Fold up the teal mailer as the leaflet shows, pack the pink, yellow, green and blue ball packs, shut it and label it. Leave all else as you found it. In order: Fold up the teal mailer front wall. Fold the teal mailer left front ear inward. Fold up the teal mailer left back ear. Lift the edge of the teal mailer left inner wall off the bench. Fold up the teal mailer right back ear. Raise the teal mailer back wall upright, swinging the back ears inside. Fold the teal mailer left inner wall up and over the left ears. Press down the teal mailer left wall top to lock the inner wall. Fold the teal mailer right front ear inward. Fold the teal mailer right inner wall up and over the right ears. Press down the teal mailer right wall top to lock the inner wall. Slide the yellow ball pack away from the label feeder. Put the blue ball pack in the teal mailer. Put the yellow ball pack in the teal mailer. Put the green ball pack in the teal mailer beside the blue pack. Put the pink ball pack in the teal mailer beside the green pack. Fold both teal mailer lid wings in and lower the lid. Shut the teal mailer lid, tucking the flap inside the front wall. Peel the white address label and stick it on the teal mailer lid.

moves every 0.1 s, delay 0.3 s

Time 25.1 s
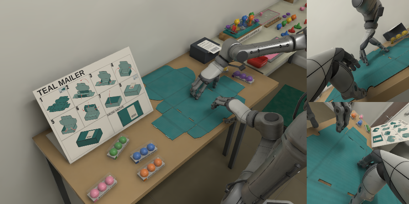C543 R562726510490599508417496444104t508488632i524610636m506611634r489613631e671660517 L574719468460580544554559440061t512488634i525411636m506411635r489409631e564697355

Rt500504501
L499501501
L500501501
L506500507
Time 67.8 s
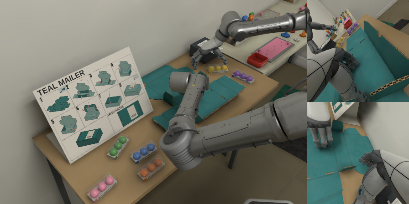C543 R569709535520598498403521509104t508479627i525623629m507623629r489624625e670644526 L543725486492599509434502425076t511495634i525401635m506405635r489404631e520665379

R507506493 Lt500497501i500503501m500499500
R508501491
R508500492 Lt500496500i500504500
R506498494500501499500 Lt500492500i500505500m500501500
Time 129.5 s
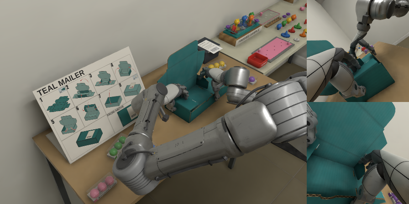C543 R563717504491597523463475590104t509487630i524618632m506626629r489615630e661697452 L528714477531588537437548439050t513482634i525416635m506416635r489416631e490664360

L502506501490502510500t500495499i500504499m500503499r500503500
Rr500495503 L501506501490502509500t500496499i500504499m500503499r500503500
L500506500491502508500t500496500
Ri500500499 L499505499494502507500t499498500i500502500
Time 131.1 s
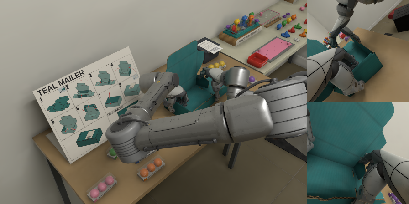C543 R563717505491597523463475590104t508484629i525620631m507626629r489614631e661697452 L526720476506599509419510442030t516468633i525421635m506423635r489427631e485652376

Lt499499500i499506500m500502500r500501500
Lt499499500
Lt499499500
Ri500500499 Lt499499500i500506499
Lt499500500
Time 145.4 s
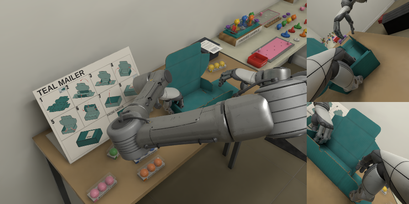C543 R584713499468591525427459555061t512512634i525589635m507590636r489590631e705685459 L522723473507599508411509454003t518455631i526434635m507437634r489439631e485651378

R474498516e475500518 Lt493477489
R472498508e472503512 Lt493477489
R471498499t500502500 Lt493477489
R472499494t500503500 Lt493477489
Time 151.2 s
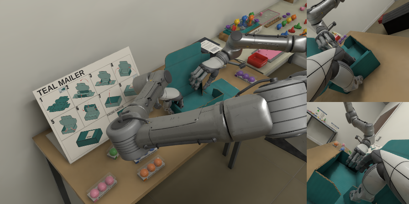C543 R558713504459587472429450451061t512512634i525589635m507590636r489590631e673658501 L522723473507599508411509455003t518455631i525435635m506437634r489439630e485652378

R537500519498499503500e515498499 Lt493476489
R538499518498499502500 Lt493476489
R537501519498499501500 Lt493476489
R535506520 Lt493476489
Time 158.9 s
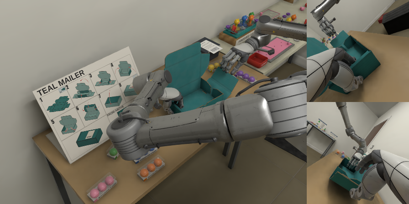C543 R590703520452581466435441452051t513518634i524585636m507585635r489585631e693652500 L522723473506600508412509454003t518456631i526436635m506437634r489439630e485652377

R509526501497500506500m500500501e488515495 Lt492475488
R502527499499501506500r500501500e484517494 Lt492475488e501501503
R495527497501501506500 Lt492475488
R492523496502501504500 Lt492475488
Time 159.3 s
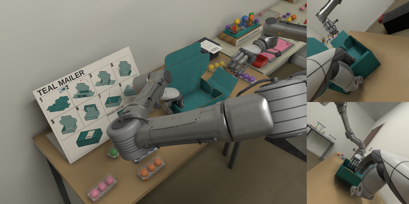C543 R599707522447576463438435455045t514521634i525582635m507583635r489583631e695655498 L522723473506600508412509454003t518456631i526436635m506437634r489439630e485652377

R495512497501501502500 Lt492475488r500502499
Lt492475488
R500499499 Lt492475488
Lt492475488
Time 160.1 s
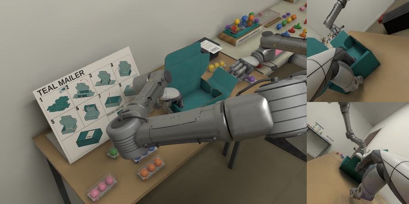C543 R597719521440571464444430456048t513518634i525583635m507583636r489584631e688663494 L522723473506600508412509454003t518456631i526435635m506437634r489439630e485651378

R478480488499500502500 Lt492475488
R477478487e498497504 Lt492475488
R474480486499500502500m500501500e495497504 Lt492475488
R468487484498501502500e486503502 Lt492475488
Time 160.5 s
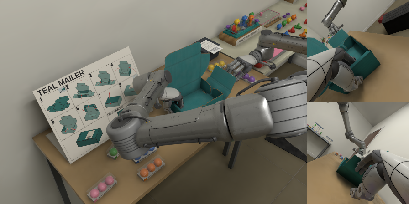C543 R592715518439571464444430456048t513518634i525583635m507583636r489584631e690663494 L522723473506600508412509454003t518456631i525436634m506437634r489439630e485651378

R463494483498501502500t500499500i500501500m500502500e479507500 Lt492475488
R465499483499500502500 Lt492475488
R471502486m500500499 Lt492475488
R480505491499501502500m500499500 Lt492475488
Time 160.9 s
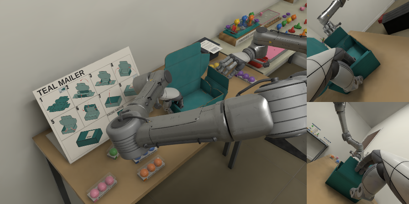C543 R580707512438569462446427458048t513518634i525582635m507583635r489584631e687663495 L522723473506600508412509454003t518456631i525436634m506437634r489439630e485651378

R487507493500501501500i501502500m500500501 Lt492475488
R491507494504500494500i501502500m500501500 Lt492475488
R493505495508499487500i500502500 Lt492475488
R494505496509499485500i500502500e498478518 Lt492475488
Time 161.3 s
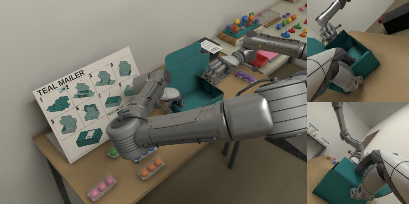C543 R567708506436566461448425459049t513518634i525583635m507584635r489584631e678667494 L522723473506600508412509454003t518456631i525436634m506437634r489439630e485651378

R495506496510499485500t500502500i500499500m500499500r500498500e496477518 Lt492475488
R496507497510499486500t500508499i500495499m500498500r500495500e494478515 Lt492475488
R497507497509499487500t500508499e491479514 Lt492475488
R497507497509499487500t500506500i499497500m500498500 Lt492475488r500502500
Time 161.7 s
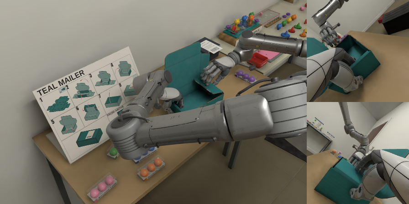C543 R564711505447578467438438452051t513517634i525585635m507584635r489584631e678661498 L522723473506600508412509454003t518456631i525436634m506437634r489439630e485651378

R497507498509498487500t500505500m500498500r500498500 Lt492475488
R497507498509498488500t500504500i500498500m500497500r500498500 Lt492475488
R498507498508498488500t500505499i500497500r500498500 Lt492475488r500503499
R500506499507498489500t499505499i500497500r500498500 Lt492475488
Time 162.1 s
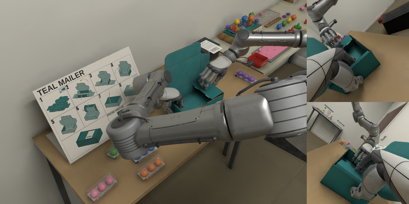C543 R564714505465591479428459444044t514521633i525581635m507583635r489580631e675652505 L522723473506600508412509454003t518456631i525436634m506437634r490439630e485651378

R500506500507498491500t499505499i500497500m500499500r500498500 Lt492475488
R501505501506498493500t499504500m500499500 Lt492475488
R502504501504497495500t498503500i500498500m500498500r500498500 Lt492475488
R502502502503496496500t498502500i500497500 Lt492475488
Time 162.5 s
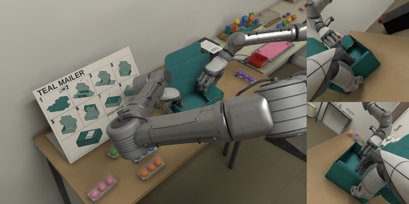C543 R564718505483598489424480438039t514524633i524579635m507580635r489577631e670645509 L522723473506600508412509454003t518456631i525435634m506437634r490439630e485651378

R503501502502495498500t498502500i500497500m500498500r500498500 Lt492475488
R505499503501494501500t500503500 Lt492475488
R505499503500494502500t500503500i500496500m500498501r500498500 Lt492475488
Rt500503499m500498500 Lt492475488
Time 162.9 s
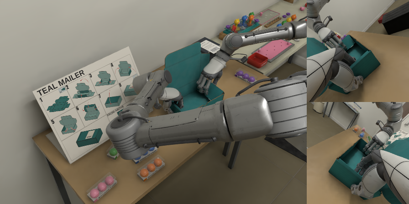C543 R565719506492600495426491434034t515527633i525577635m506578635r489575631e666642510 L522723473506599508412509454003t518456631i525435634m506437634r490439630e485651378

R502499501500499501500t500503500i500494499m500498500r500498500 Lt492475488
Rt500502500i500493499m500498500r500498500 Lt492475488
Rt499502500m500498500 Lt492475488
Rt499502500m500497500r500498500 Lt492475488
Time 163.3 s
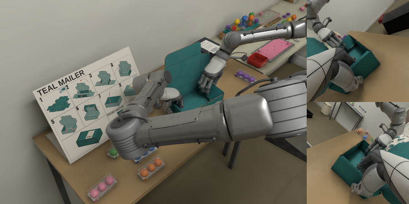C543 R566719507490599495431490428030t515531633i525579636m506576635r489573631e666643510 L522723473506599508412509454003t518456631i525435634m506437634r490439630e485651378

Rt500502500i499493499 Lt492475488
Rt500502500r500498500 Lt492475488
Ri500493499m500497499 Lt492475488
Rt500502499i500493499r500498500 Lt492475488
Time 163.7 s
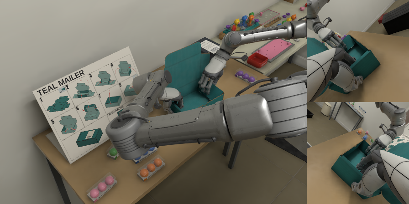C543 R566719507490599495431489428026t516533633i525577636m506574635r489570631e666643510 L522723473506599508412509454003t518456631i525435634m506437634r490439630e485651378

Rt500503499i500492498m500497499 Lt492475488
Rt500504499 Lt492475488
Rt500505499i499492499m500498500 Lt492475488
Rt500506499i499493499m500498500 Lt492475488
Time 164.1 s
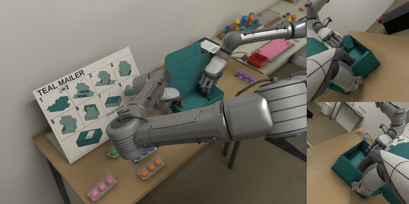C543 R566719507490599495431490428022t516535633i525575636m506572635r489568631e666643510 L522723473506599508412509454003t518456631i525435634m506437634r490439630e485651378

Rt500507498i499491498m500497499r500499500 Lt492475488
R501499500t500508498i499490498m500496499r500498500 Lt492475488
R501498500t500509497i499489497m500496499 Lt492475488m500507497
R501497500t500511497i499489497m500496499 Lt492475488
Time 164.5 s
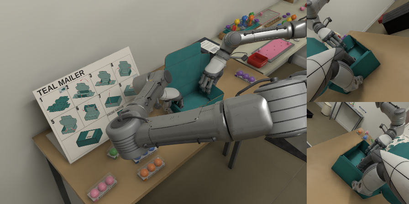C543 R566719507490599495431490428019t516537633i525573636m506570635r489567631e666643510 L522723473506599508412509454003t518456631i525435634m506437634r490439630e485651378

R501497501t500512496i499488497m500496499r500499500 Lt492475488
Rt500513496m500495499 Lt492475488
R501498500t500514495i498486496 Lt492475488
Rt500515495i498485496m500494498r500498500 Lt492475488
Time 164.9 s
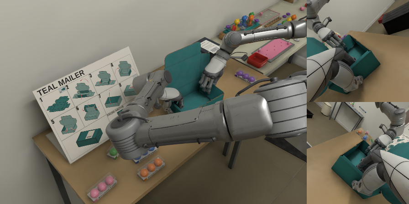C543 R566719507490599495431490428016t517538633i525572636m507569635r489566631e666642510 L522723473506599508412509454003t518456631i525435634m507437634r490439630e485651378

Rt501516494 Lt492475488r500503499
Rt501517494i499484495m499493497 Lt492475488
Rt501519493r500496499 Lt492475488
Rt501520493i498483495 Lt492475488
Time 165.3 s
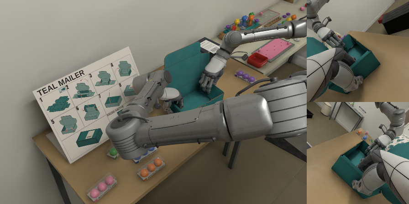C543 R566718507490599495431490428015t517538633i525571636m507568635r489565631e666642510 L522723473506599508412509454003t518456631i525435634m507437634r490439630e485651378

Rt501521492i497483494m500493497 Lt492475488
Rt501522491i497482494m500492497r500496499 Lt492475488
Rt501523490i498481493 Lt495477489m500506497
R500501500t501524490i498480493r500495498 Lt496489496i498510497m500503499r500502499
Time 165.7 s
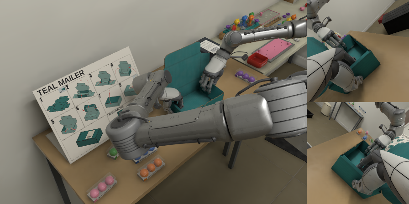C543 R566718507490599495431490428014t517539633i526570636m506567635r489564632e666642510 L522723473507599508412509454003t518456631i525436634m507437634r490439630e485651378

R500503500t501525490m500491497 L501504499t500501500i500500501m499500500r500499500
R500504500t501526489e495500500 L501503499i500499500m500499500
R500505500t502527488i498480493 L501502499r500499500
R501507499t502528487 L501499499t500500499i500500499m500499500r500499500
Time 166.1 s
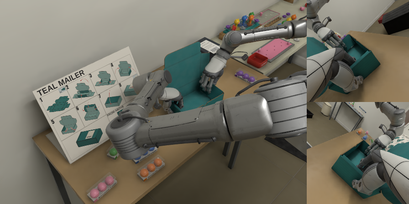C543 R566719507490599495431490428013t517539633i525570636m506567635r489563632e666642510 L522723473506599508412509454004t518456631i525435635m507437634r490439630e485651378

R501508499t502528487i497479492m500491496 L501497499t500501500i500499500m500498500r500498500
R500509498t501528487 L501497500t499506500i500495500m500495500r500494500
Rt501527487i497479491m499491496r500496498 L500497500t498508502i500494500m500496501r500493501
Rt503528487i497479492 L500487501500496501500t498509502i500495500m500495501r500493501
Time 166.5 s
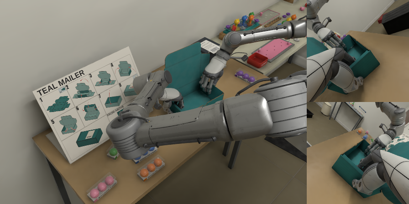C543 R566720507490599495431490428010t517541632i526568636m507566635r489562631e666642510 L522724473506600507411509454008t517458631i525433635m507436634r490438630e485651378

Rt503529486 L500472501500489503500t498510502i500494501m500493501r499492501
Rt503528486r500497499 L501462501500484504500t498511501i499492500m500490500r499490500
Rt503528486 L502460501500484504500t498509500i499493500m500491500r500491500
Rt503528486 L503467501500484503500t499506500
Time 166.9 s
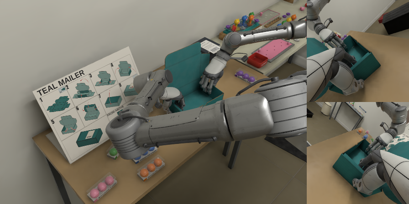C543 R567721507490599495431490428006t517543631i525567635m506564634r489561630e666643510 L523721473506600507413508452021t516466633i526427635m507430635r489430631e484650377

Rt503528486 L506479501501484500500i500499500r500498500
Rt503528486 L509488501502483498500
Rt503528486 L511493501502483498500
Rt503528486 L511495501502484498500
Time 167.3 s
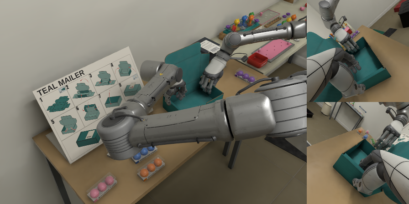C543 R566721507490599495431490428006t518543631i525566635m506564633r489561630e666643510 L523705474498600507426503433042t514478634i525419635m507420635r489420631e480644372

Rt503528487 L511496501502484497500
Rt503528487 L512496501503484497500
Rt503528486 L512496501503484498500
Rt503528486 L515497500503484498500
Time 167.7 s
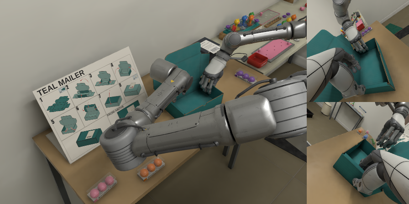C543 R566721507490599495431489428006t518543631i525566635m506564633r489561630e666643510 L527701475498600510446507416044t514479634i525419635m507419635r489419631e482650368

Rt503528486 L519498499503484498500
Rt503527486 L524500499503484498500
Rt503527487 L528502499504484499500
Rt502527487 L528502499504484500500
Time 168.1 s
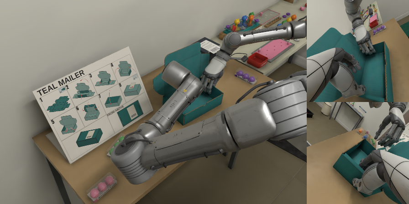C543 R566721507490599495431489428006t518543631i525566635m506564633r489561630e666643510 L533699475500599513469513406044t514479634i525419635m507419635r489419631e490662365

Rt502527487 L529502498504484499500
Rt502527487 L529503499504484499500e540530508
Rt502527487 L529503499503484500500e541527510
Rt502527487 L532503503503485500500e543523514
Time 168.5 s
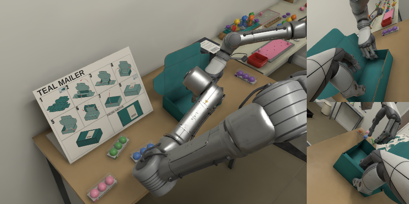C543 R566721507490599495431489428005t518543631i525566635m506564633r489561630e665643510 L545699475498598519496519402044t514479634i525419635m507419635r489419631e509682366

Rt502527487 L536505508503488500500
Rt502527487 L540507513502490501500
Rt502527487 L542507515502491501500
Rt502527487 L538511518502493501500e537507522
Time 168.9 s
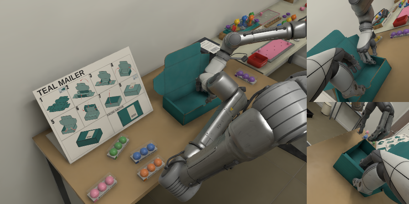C543 R566721507490599495431489428005t518543631i525566635m506564633r489561630e665643510 L557700476495597523518524404044t514479634i525419635m507419635r489419631e523690369

R499505498500500499500t502527487 L532518520501496500500e527503520
Rt502527487 L520515515501498500500
Rt502527487 L507507506
R499505497t502527487
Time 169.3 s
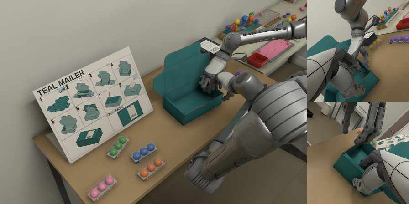C543 R566721507489599495431489428005t518544631i525566635m506564633r489561630e665643510 L574704483490596525531527409044t514479634i525419635m507419635r489419631e542696379

Rt502526487
Rt502527487
Rt502527487
Rt502527487
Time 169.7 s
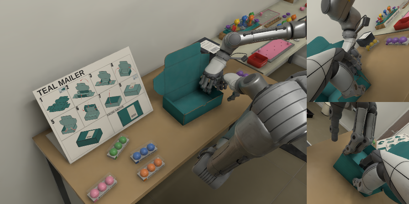C543 R566721507490599495431490428005t518544631i525566635m506564633r489561630e665643510 L580708487490596526532528409044t514479634i525419635m507419635r489419631e547696382

Rt502527487 L498500499
Rt502527487
Rt502526487
Rt502526487 L499500499
Rt502526487
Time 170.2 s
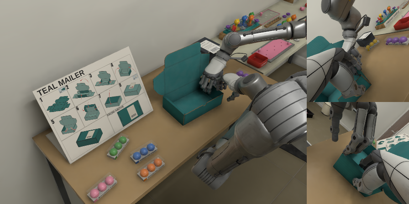C543 R566721507490599495431490428005t518544631i525566635m506564633r489561630e665643510 L579708487490596526532528409044t514479634i525419635m507419635r489419631e546696382

Rt502526487
Rt502526487r500497499 L499502500
Rt502526487 L499505501
R500506497t502526487 L499506501
R500507497t502526487 L500507500
R499508497t502526487 L500508499
R499508497t501526488r500497499 L500510499m500500501
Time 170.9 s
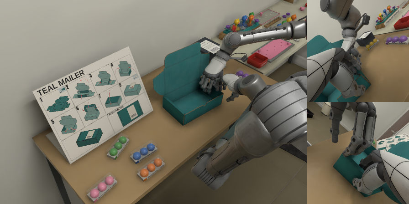C543 R566721507490599495431490428005t518544631i525566635m506564633r489561630e665643510 L579710487490596526532527409044t514479634i525419635m507419635r489419631e546696382

R499509497t502526487 L499513499m500501502
Rt502526487 L499516500
Rt502526487 L499518500m501502503
Rt502526487 L499520499m501502504
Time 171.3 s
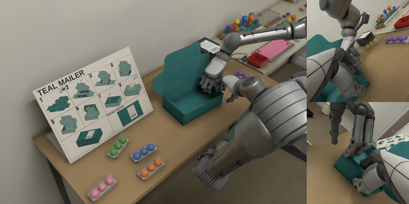C543 R567721507490599496431490428003t518544631i524565635m506562633r489560630e665643510 L579711487489596527532529410044t514479634i525419635m506418633r489419631e547696381

R498507497t502526487 L499519499m501502505
R498507497t502526487i498481492
Rt502526487 Lm502503506
Rt502526487
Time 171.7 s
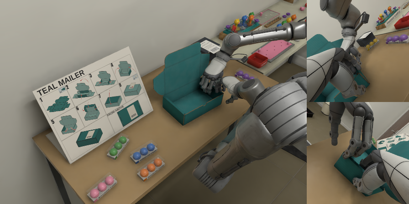C543 R567722507490599496431490428003t518545630i524565635m506563633r489560630e665644510 L579712488488595529532532411044t514479634i525419635m506418632r489419631e547697380

Rt502526487 Lm502503507
Rt502526487 Lm501503507
Rt502526487
Rt502526487 L500519500m501502506
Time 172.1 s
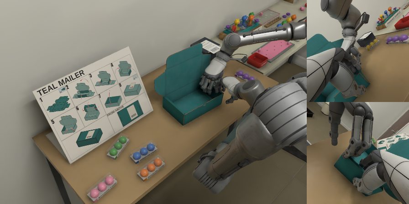C543 R567722507490599496431490428003t518545630i525565635m506563633r489560630e665644509 L579712487488595530532532411044t514479634i525419635m506418633r489419631e547697379

Rt502526487 L500511500
Rt502526487 L500500500m501502505e499497507
Rt502526487 L500491501e498496510
Rt502521491i498485494m500495498r500498499 L498483500496501498500r500499500e497496510
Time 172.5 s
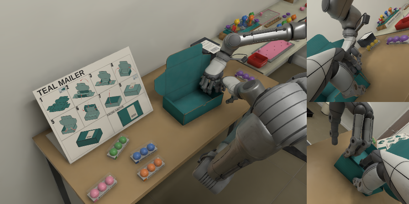C543 R567722507490599496431490428003t518545630i525565635m506563633r489560630e665644509 L579712487488594531532533411044t514479634i525419635m506419635r489419631e547697379

R499505497t500508497i499494498m500498499r500499500 L482479493496506498500t499503500i500497500m500496498r500497500e480494502
R499504497t500499500i500499500m500499500r500499500 L464481485494512498500m499495496r500497500e458489491
R498503496t500499500i499500500m500500499r500500499 L454482482493516499500e446484487
R499501497t500499500m500501500r500501500 L453483482493517499500e443479485
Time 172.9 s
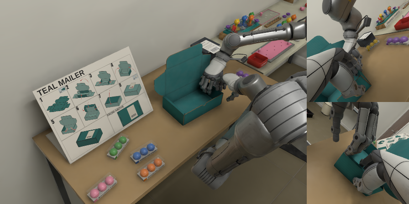C543 R567722508490599495431490428003t518545630i525566635m506563633r489561630e665644510 L579708488489596526532528410043t514479634i525419635m507421640r489419631e546696382

R500499498i500501500r500502500 L455484481494516499500e444475483
R501497498t500499500i501502500m500503501r500503500 L458485478494515499500e445471480
R501496498t498491501i501507500m500507501r500508500 L462489472495515499500e450471472
R500494498t498492502i500503500m500503501r500506501 L463494466495515500500
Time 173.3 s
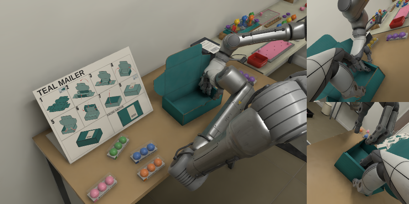C543 R566722507490599495431490428007t517542631i525567635m506564633r489561630e665644510 L561700481496598518512519402049t513482634i525417635m506416636r489416631e525690377

R500480497501505498500t498491502i499504500m500505501r500508501 L464498463495514501500
R501462496502511495500t498491502i499505500m500507501r500509501 L465498463496514501500
R502454496502513494500t498489501i500509500m500511500r500511500e510467511 L466498463496514501500
R504455497502513494500t499497501i500501500m500502500r500501500e509466510 L466498463496514501500
